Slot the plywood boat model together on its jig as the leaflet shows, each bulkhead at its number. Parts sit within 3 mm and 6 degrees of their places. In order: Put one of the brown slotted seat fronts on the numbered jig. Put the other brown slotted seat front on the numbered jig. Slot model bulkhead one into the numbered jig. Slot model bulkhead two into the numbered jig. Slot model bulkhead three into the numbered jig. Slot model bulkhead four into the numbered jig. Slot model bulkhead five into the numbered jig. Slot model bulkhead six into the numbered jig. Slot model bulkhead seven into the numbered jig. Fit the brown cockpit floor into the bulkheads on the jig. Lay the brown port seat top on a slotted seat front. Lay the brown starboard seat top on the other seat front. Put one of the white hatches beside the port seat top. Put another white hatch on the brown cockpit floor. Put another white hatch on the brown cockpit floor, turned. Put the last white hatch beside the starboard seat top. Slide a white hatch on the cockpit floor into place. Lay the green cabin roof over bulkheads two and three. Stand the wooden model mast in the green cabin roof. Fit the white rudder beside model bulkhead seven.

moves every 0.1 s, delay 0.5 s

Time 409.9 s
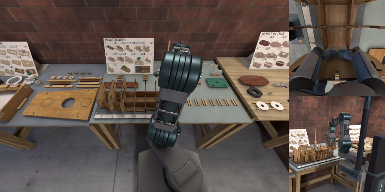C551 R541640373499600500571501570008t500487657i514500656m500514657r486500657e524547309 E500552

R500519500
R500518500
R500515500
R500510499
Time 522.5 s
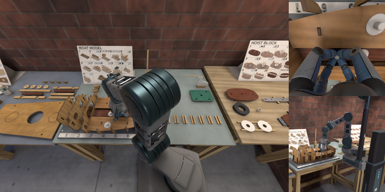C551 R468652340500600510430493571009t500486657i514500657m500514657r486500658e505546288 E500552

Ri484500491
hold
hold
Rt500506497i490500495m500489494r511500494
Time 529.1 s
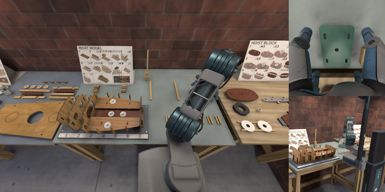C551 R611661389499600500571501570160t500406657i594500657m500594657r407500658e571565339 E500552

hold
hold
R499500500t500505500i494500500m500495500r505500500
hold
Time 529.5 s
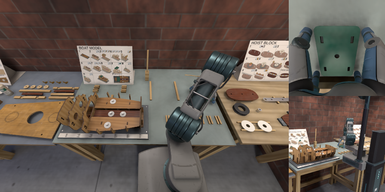C551 R611669389499600500571501570160t500406657i594500657m500594657r407500658e573567341 E500552

R500500500t500505500m500495500
Rt500505500i495500500m500495500r504500500
Rt500502501i496500501m500496501r503500501
Rt500508503i486500504m500487504r513500504
Rt500514504i477500505m500478505r522500505
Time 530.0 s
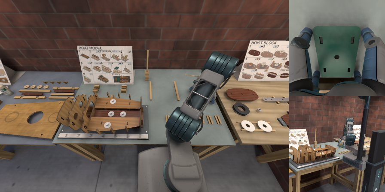C551 R611669389500600500571500570160t500410658i589500658m500590658r410500658e573567341 E500552

Rt500517504i474500505m500475505r526500505
hold
Rt500515503
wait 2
R500491500
R499481500
R494477500500499500500
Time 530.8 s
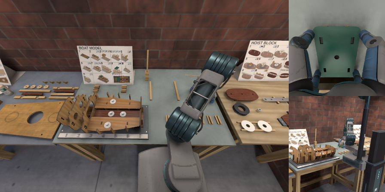C551 R611669389500600500571500570153t500414658i586500658m500586658r414500658e573567341 E500552

R488479500500497500500
R480481501499496500500
R475480501499495500500
R466479500499494500500
R460477500499492500500
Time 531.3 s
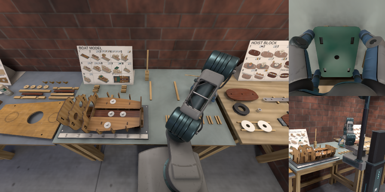C551 R610663389500600500571500570153t500414658i586500658m500586658r414500659e571564339 E500552

R455475499499491501500
R453475499499490501500
R452475499499490501500
R450475499499490501500
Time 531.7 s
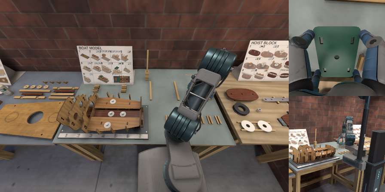C551 R600655389500600499566500575153t500414658i586500658m500586658r414500659e562559335 E500552

R450475498499490501500
R451476498499490500500
R451476498499489500500
R451476498500489501500
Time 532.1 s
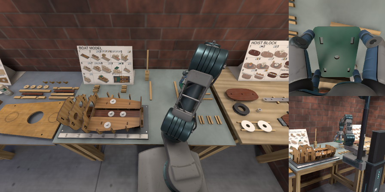C551 R581644389500600499555501584153t500414658i586500658m500586658r414500659e550553330 E500552

R451477498500489501500
R451478497500489500500
R449480497500489500500
R448481496500489500500
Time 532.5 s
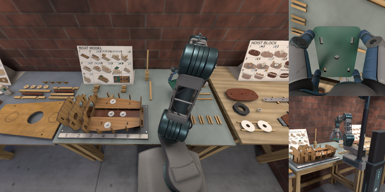C551 R560634388500600498542502591153t500414658i586500658m500586658r414500659e538550323 E500552

R449484494500489500500
R448486493500488501500e479500491
R448489491500488501500
R447491489500488500500
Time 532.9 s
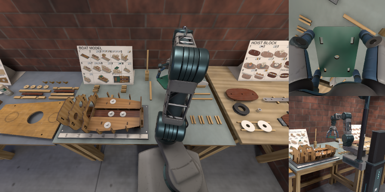C551 R539624386500600498526502596153t500414658i586500658m500586658r414500659e529548317 E500552

R447494488500488500500
R448496487500488501500
R448498486500488501500
R448499484500488500500
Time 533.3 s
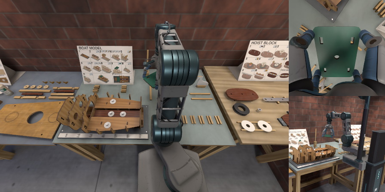C551 R517618383500600499510501600153t500414658i586500658m500586658r414500659e521548312 E500552

R448500483500488500500
R448501483500488501500
R449501483500488501500
R449502482500488501500
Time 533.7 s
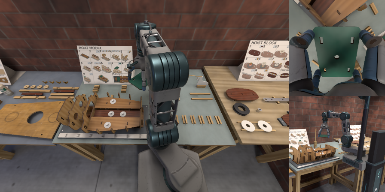C551 R495617378500600499492501600153t500414658i586500658m500586658r414500659e514548309 E500552

R449503480500488501500
R450503480501488501500
R450504479501488501500
R450506478501488502500
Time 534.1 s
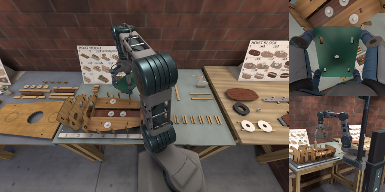C551 R473617371501600499475501597153t500414658i586500658m500586658r414500659e506548307 E500552

R451506477502488502500
R453506475502487502500
R453505473501487502500
R453503473500488501500
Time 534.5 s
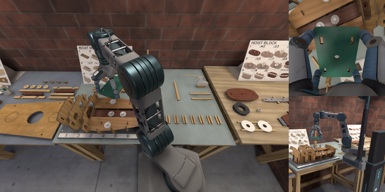C551 R452618362500600500458500591153t500414658i586500658m500586658r414500659e497550306 E500552

R455502474499489500500
R459502476499490499500
R469507481499493499500
R478512487499495499500
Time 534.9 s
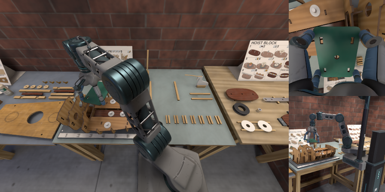C551 R431621352498600501443498582153t500414658i586500658m500586658r414500659e487552304 E500552

R489511493
R497506498
R501502500
hold
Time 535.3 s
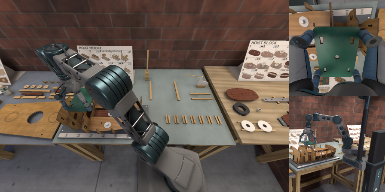C551 R415622342500600500432500573153t500414658i586500658m500586658r414500659e476557303 E500552

hold
hold
R500502500501499500500
R500505500
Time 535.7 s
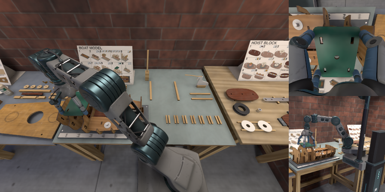C551 R412626340500600499430501572153t500414658i586500658m500586658r414500659e473559303 E500552

R500505499501499500500
R501503500
R500503500
R500504500
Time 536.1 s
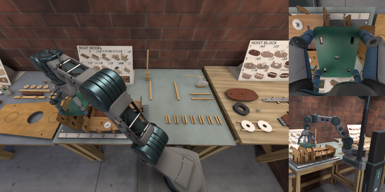C551 R412626340500600500430500571153t500414658i586500658m500586658r414500659e473559303 E500552

hold
hold
hold
R500502500
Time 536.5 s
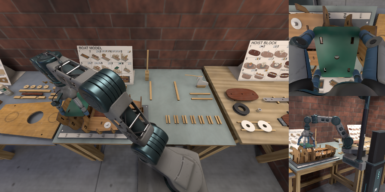C551 R412628340500600500429500571153t500414658i586500658m500586658r414500659e473559303 E500552

R500501500
R501501500
R503501500
R505501500
hold
R499501500
R495501500
R492501500
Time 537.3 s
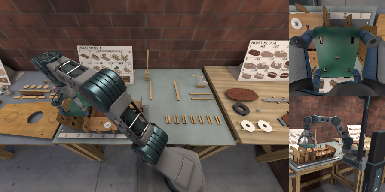C551 R412627340500600500429500571153t500414658i586500658m500586658r414500659e474558303 E500552

R492501500
R498502500
R504501499
R504501499
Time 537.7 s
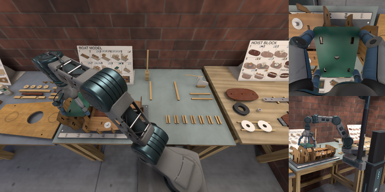C551 R412627340500600500429500571153t500414658i586500658m500586658r414500659e474558303 E500552

R502501500
hold
hold
hold
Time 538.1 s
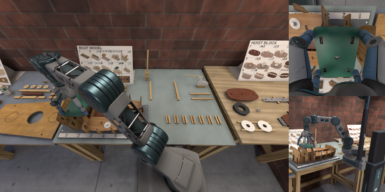C551 R411628340500600500429500571153t500414658i586500658m500586658r414500659e473559303 E500552

hold
R500502501
R501504501
R501505500
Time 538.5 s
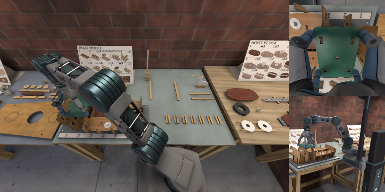C551 R411628340500600501429500571153t500414658i586500658m500586658r414500659e473559302 E500552

R501504500
R500503500
hold
hold
R500500500
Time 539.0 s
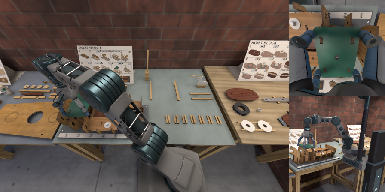C551 R412630340500600501429500571153t500414658i586500658m500586658r414500659e473559303 E500552

hold
hold
hold
Rt500512503i479500504m501480504r520500504
Rt500505501i491500502m500492502r508500502
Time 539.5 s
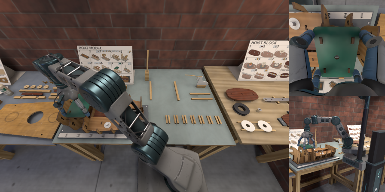C551 R412630340500600500429500571154t500413658i586500658m500586658r413500658e473559303 E500552

Rt500499500i501500500m500501500r499500500
Rt500497500i503500500m500503500r497500500
Rt500496500i504500500m500504500r496500500
hold
hold
Rt500499500i502500500m500501500
R500499500t500498500i502500500m500502500r499500500
R500492500i502500500r498500500
R500483500
R500484500
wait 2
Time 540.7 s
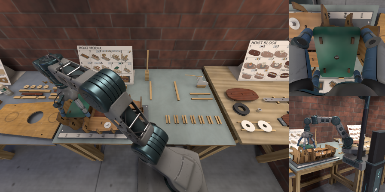C551 R412630340500600501429500571160t500408658i592500658m500592658r408500658e473559303 E500552

hold
hold
R508495505503507502500t500509500i491500500m500491500r509500500
R515490510506514504500t500512500i488500500m500488500r512500500
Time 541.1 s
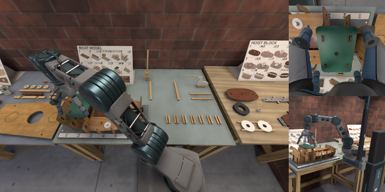C551 R412625340500600501429500571160t500407658i593500657m500593658r407500658e474559303 E500552

R520487513508516506500t500511499i489500499r510500499
R519487514508516506500t500510499i489500499m500491499r509500499
R517489515509516506500t500511500i489500500m500490499r510500499
R516491515509516506500t500512500i488500500m500490499r511500499
R515493516509515507500t500512500i487500500m500489500r511500500
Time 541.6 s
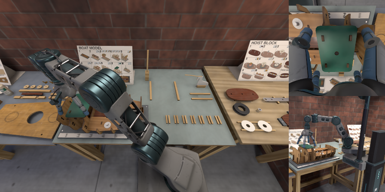C551 R414624341498600503434496575158t500412658i589500658m500589658r411500659e477556300 E500552

R514494517508515507500t500512500i488500500m500488500r512500500
R514495518508515508500t500512500i488500500m500488500r512500500
R514496518508515508500t500512500i488500500m500488500r512500500
R515497519508515509500t500512500i488500500m500488500r512500500
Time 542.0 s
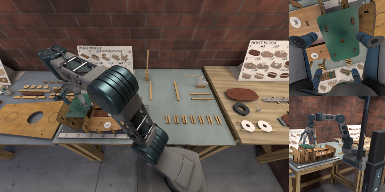C551 R421619348491598516454481587131t500426657i575500657m500576658r424500658e486551295 E500552

R515497519508515509500t500512500i488500500m500488500r512500500
R516498519507514510500t500512500i488500500m500488500r512500500
R516498519507514510500t500512500i488500500m500488500r512500500
R517499520507514511500t500512500i488500500m500488500r512500500
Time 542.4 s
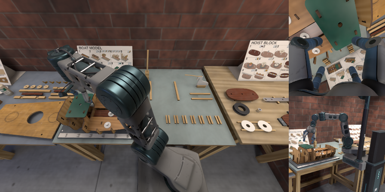C551 R426617356485594530477467592103t500441657i561500657m500563658r437500658e493548292 E500552

R517499520507514511500t500512500i488500500m500488500r512500500
R518500520507513512500t500510500i488500500m500487500r512500500
R518500520507513512500t500505500i490500500m500488500r512500500
R518501521506513512500t500503500i495500500m500494500r505500500
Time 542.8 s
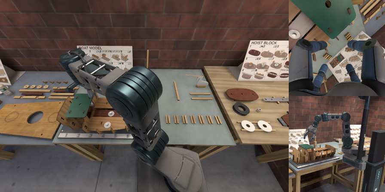C551 R433616364481588544502456590075t500456658i548500658m500549658r451500658e499547289 E500552

R519501521506512513500i496500500m500495500r505500500
R519502521506512513500t500505499i495500498m500495498r504500498
R520502521506512514500t500501500i499500500m500499500r501500500
R519503522506511514500m500499500r501500500
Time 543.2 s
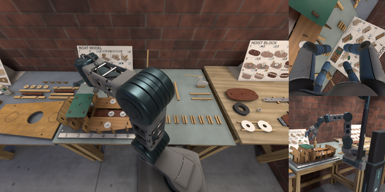C551 R439615373476579556528450582047t500469658i534500658m500535658r464500658e504546287 E500552

R520504521506510515500i501500501
R521504521506510515500
R521504520506509515500
R521505521506509516500
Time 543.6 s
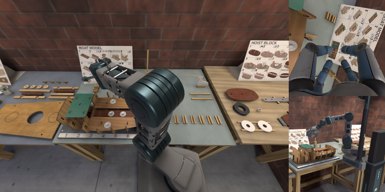C551 R447616382474569567551451571036t500473657i528500657m500528657r471500657e508546287 E500552

R522505521505508516500
R523505520505508516500
R523505519505507517500
R522505519505506518500
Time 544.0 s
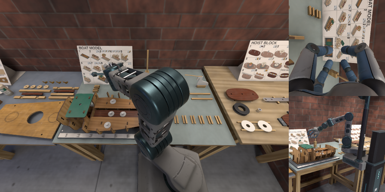C551 R455617392471557577571459558037t500472658i529500658m500528657r471500657e510546290 E500552

R523505520505506518500
R524505519505505517500
R524505518504505517500
R524504517504504518500
